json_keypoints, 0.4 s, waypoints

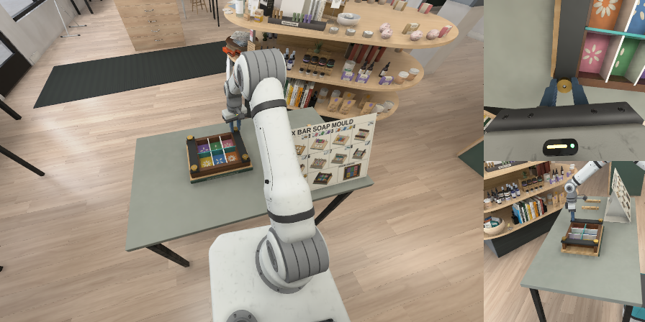R 683 46 914, 0 0 -100, -29 96 0, 25. Base. Camera -4 136 1563, 59 -11 -80, -18 -98 0
{"arm": {"points": [683.7, 46.3, 1033.5, 690.0, 24.2, 913.6, 676.7, 67.7, 913.5]}, "base": [0.0, 0.0, 0.000]}

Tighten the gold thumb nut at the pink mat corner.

{"arm": {"points": [683.9, 47.2, 1033.3, 708.6, 29.3, 913.4, 659.1, 64.0, 913.2]}, "base": [-0.1, 0.0, 0.000]}
